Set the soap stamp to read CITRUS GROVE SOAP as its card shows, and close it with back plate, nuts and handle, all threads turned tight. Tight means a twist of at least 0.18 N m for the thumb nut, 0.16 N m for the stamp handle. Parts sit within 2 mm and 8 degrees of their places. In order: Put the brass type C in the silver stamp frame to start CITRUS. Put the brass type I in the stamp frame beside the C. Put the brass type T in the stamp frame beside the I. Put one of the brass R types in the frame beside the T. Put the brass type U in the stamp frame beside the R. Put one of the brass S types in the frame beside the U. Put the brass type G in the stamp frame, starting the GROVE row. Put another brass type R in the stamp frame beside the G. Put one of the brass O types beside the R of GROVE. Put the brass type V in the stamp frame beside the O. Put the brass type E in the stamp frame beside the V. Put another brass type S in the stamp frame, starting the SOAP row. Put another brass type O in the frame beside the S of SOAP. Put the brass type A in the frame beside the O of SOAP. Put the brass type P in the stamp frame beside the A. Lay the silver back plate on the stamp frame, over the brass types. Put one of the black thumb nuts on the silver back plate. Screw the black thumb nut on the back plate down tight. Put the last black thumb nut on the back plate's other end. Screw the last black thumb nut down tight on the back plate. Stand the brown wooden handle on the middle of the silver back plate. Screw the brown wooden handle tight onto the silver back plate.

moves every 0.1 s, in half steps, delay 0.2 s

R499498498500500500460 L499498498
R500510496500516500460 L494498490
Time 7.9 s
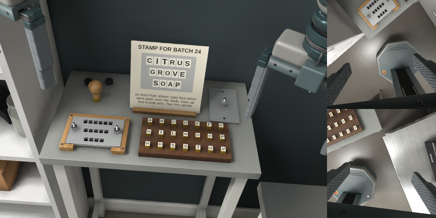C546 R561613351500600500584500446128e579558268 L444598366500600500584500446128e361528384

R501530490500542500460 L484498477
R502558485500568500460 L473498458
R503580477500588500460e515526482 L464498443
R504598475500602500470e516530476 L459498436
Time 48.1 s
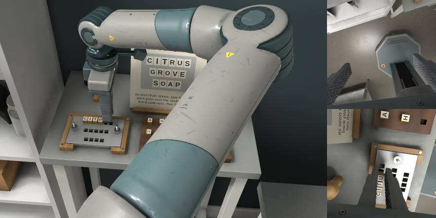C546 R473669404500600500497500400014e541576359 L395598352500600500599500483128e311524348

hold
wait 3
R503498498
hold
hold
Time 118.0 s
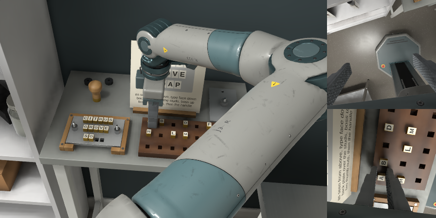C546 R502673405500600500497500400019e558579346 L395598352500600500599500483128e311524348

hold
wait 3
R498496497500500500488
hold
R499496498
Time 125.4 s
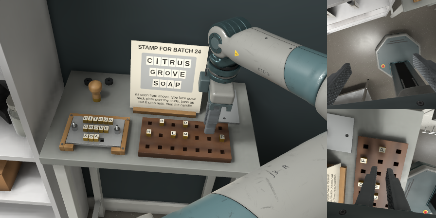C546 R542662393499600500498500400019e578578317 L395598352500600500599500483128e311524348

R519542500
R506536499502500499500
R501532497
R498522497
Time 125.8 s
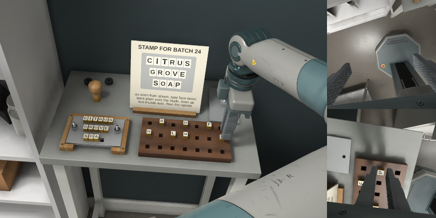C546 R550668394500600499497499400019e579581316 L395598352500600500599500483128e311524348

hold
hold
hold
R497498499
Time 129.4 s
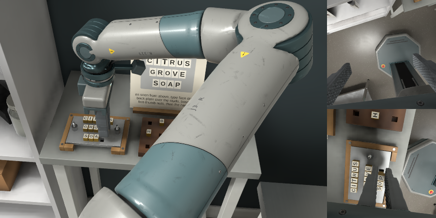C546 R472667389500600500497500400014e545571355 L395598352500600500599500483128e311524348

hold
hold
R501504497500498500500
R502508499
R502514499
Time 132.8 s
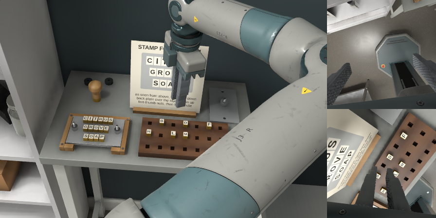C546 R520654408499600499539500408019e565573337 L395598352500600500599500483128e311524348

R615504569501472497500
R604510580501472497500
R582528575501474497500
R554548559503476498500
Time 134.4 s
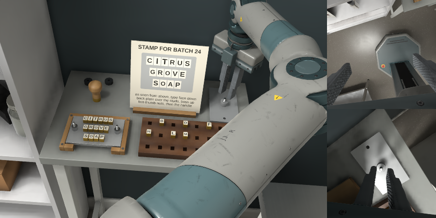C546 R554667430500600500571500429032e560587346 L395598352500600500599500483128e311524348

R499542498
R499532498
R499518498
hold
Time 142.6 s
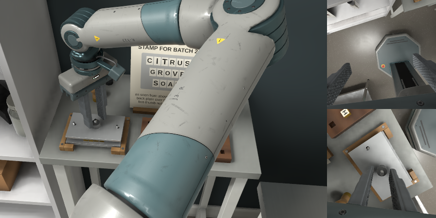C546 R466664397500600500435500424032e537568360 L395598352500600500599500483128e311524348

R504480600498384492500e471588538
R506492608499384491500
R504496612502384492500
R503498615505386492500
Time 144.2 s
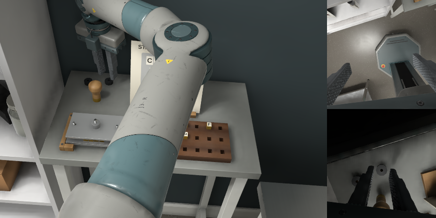C546 R467670448506599511589499454032e515592374 L395598352500600500599500483128e311524348

hold
R501506497501498502500
R502514496501496502500
R502524496500496500500
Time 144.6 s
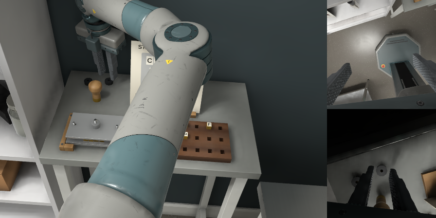C546 R467670448506599511589500454032e515593374 L395598352500600500599500483128e311524348

R501528497500496500500
R501528497
R501524497
hold
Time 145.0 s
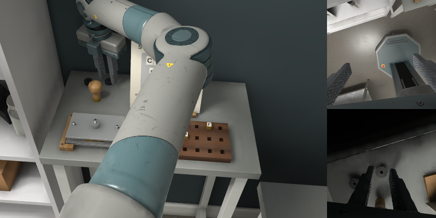C546 R467675448505599511590500456032e515595374 L395598352500600500599500483128e311524348

hold
R501500497
hold
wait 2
R501498497500500500468
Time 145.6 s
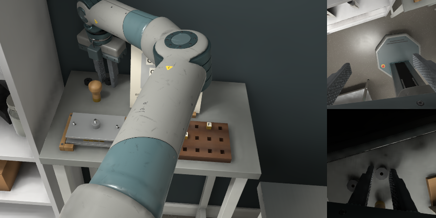C546 R467677448505599511590500456032e515597374 L395598352500600500599500483128e311524348

hold
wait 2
R501488497
R502470499
R502452499
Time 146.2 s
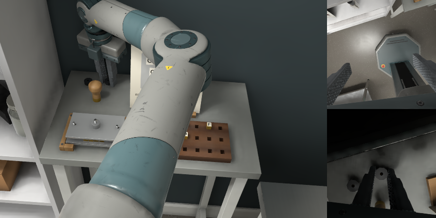C546 R467677448505599511590500456024e515597374 L395598352500600500599500483128e311524348

R501438497
R503424489500498500500
R504408479500494500500
R509406453500482500500
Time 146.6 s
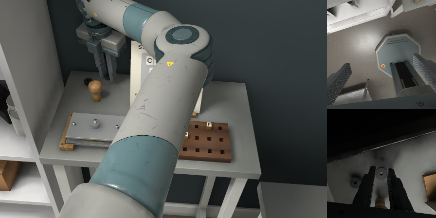C546 R467671448505599511590500456024e515593374 L395598352500600500599500483128e311524348

R514424417500462500500e571446467
R521450387500442500500e598462453
R527474370498428501500
R532490362497420499500
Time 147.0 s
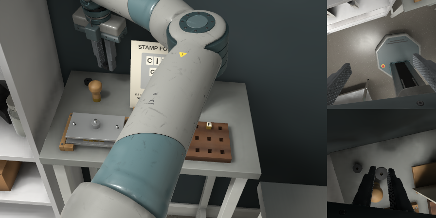C546 R468656440504599513595500469024e527582368 L395598352500600500599500483128e311524348

R536498360497414499500
R536502365497412499500
R536502372497414499500
R531506388497420499500
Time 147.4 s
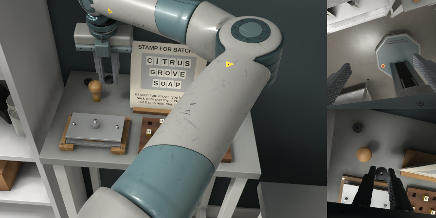C546 R472654420499599514600499509024e541581360 L395598352500600500599500483128e311524348

R526508410497428499500e559510451
R518514436497444499500
R509520464497466499500
R502518485
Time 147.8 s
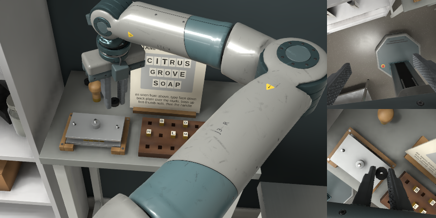C546 R478655400493599511582499557024e557583348 L395598352500600500599500483128e311524348

hold
hold
hold
hold
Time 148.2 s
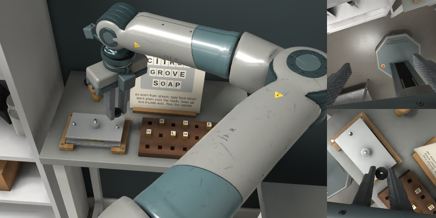C546 R479657397492599509576500565024e557585348 L395598352500600500599500483128e311524348

R501510495
R502522492
R502534492
R501536495
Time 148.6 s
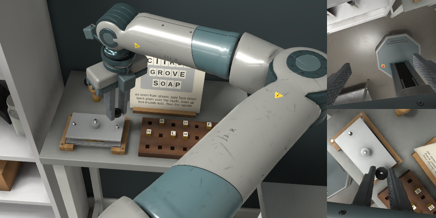C546 R479658397493599509576500565024e558586348 L395598352500600500599500483128e311524348

R500532496
R500524496
hold
R499504498
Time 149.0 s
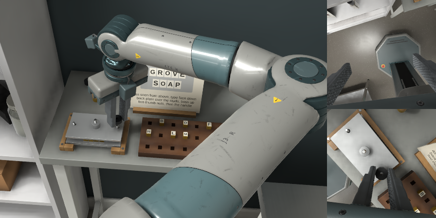C546 R480664396492599509576500565024e558589348 L395598352500600500599500483128e311524348

hold
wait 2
R499502498
R499504498
R499508498
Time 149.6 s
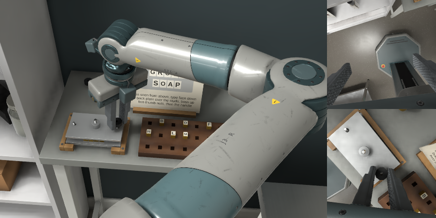C546 R479666396492599509576500565024e558590348 L395598352500600500599500483128e311524348

R499508498
hold
hold
hold
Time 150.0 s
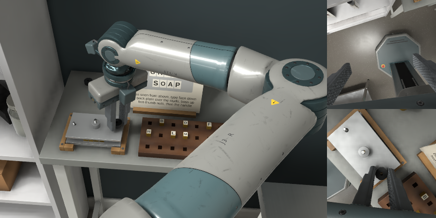C546 R479667396492599509576500565024e558590348 L395598352500600500599500483128e311524348

hold
R501496497501500502510
R501496497501500502508
R501498497
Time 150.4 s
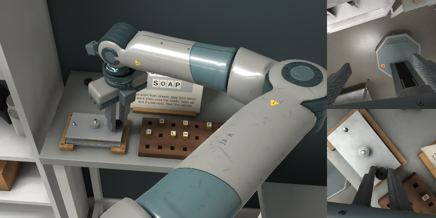C546 R479667396492599509576500565024e558591348 L395598352500600500599500483128e311524348

hold
R499500498498500497500
R499500498490500492500
R499500498486500488500
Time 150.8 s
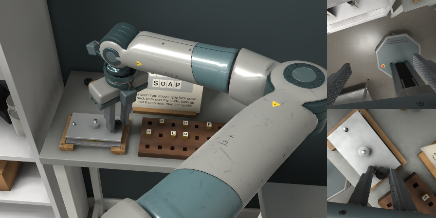C546 R479667396492599509576500565032e558591348 L395598352500600500599500483128e311524348

R499500498486500488500
R499500498488500488500
hold
hold
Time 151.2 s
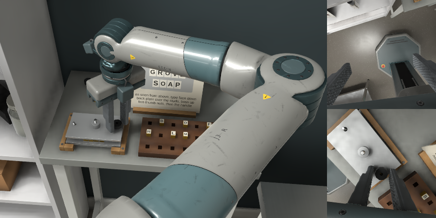C546 R479667396497600503576500565032e554590351 L395598352500600500599500483128e311524348

hold
hold
R499500498500500500468
hold
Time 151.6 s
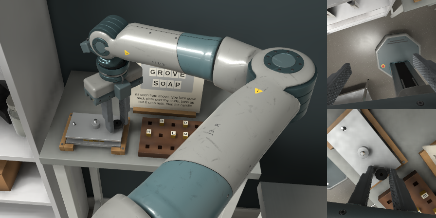C546 R479668396500600500576500565032e552589353 L395598352500600500599500483128e311524348

hold
hold
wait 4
R501500497500546500500e502494499
R501500497500594500500
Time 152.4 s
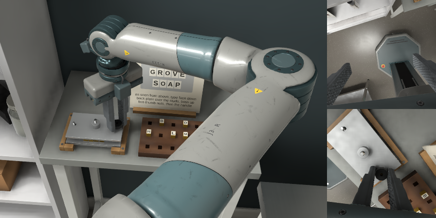C546 R479668396500600500576500565024e552589353 L395598352500600500599500483128e311524348

R501500497500630500500
R499500498500642500500
R499500498501644502500e498498501
R499500498501646502500
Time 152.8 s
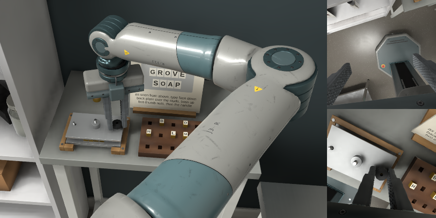C546 R479668396500600500600500508024e552588353 L395598352500600500599500483128e311524348

R499500498501646502500
R499500498501646502500e498498501
R499500498501646502500
R499500498501646502500
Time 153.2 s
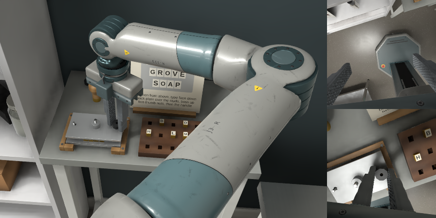C546 R479668396500600500579500439024e552588353 L395598352500600500599500483128e311524348

R499500498501646502500e497498502
R499500498501646502500
R499500498500646500500
R499500498500646500500e498496501
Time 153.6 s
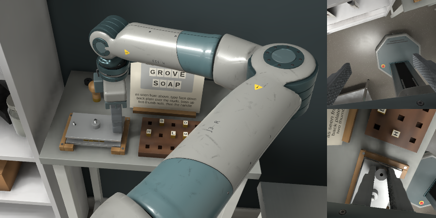C546 R479668396500600500495500400024e552587353 L395598352500600500599500483128e311524349

R499500498500646500500
R499500498500646500500
R499500498500646500500e498494501
R499500498500646500500
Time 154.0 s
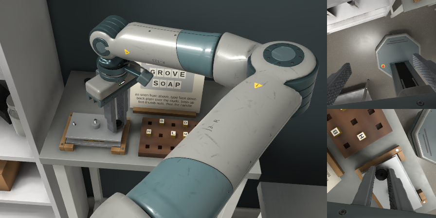C546 R479668396500600500429500430024e551586353 L395598352500600500599500483128e311524348

R499502498500646500500
R499502498500646500500
R499502498500646500500e497494502
R499502498500646500500
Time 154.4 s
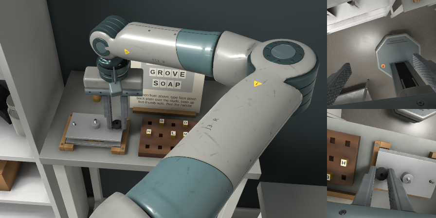C546 R479668396500600500402500518024e551585353 L395598352500600500599500483128e311524348

R499502498500646500500
R499502498500646500500
R499502498500646500500e497494502
R499502498500638500500
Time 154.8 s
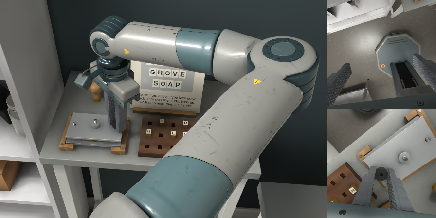C546 R479668396500600500440500580024e551584353 L395598352500600500599500483128e311524349

R499502498500600500500
R499502498500554500500
hold
hold
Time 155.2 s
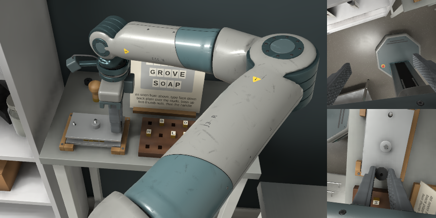C546 R479668396500600500507500600024e551583353 L395598352500600500599500483128e311524349

hold
hold
R499502498500500500510
R499502498500500500508
hold
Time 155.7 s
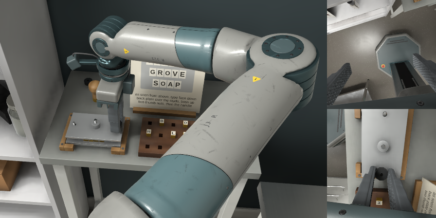C546 R479668396500600500512500599024e551583353 L395598352500600500599500483128e311524349

hold
R501496497500474500500
R501496497500428500500
R501496497500388500500e502502499
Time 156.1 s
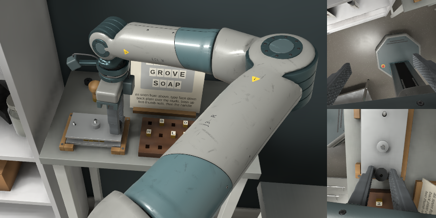C546 R479669396500600500512500599032e551583354 L395598352500600500599500483128e311524348

R502498499500366500500
R502498499500358500500
R499498498500356500500
R501498497500354500500e499510503
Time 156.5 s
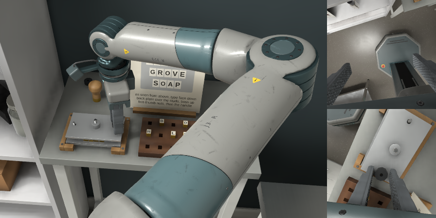C546 R479668396500600500461500592032e551583353 L395598352500600500599500483128e311524348

R501498497500354500500
R499498498501356502500
R499498498501356502500e500506500
R499498498501356502500
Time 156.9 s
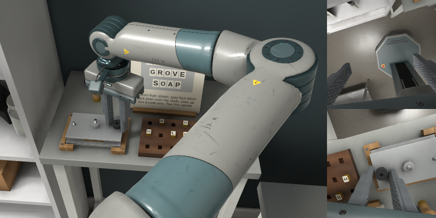C546 R480668396500600499405501532032e551585354 L395598352500600500599500483128e311524348

R501498497502354499500
R501498497502354499500e500502500
R501498497500356500500
R499498498500356500500
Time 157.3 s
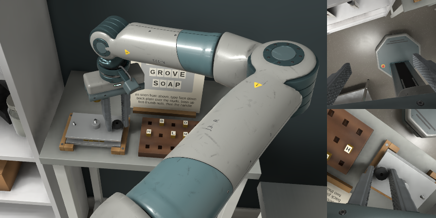C546 R479668396500600500419500441032e552586353 L395598352500600500599500483128e311524348

R499498498500356500500
R499498498500356500500e498508504
R501498497500356500500
R501498497500354500500
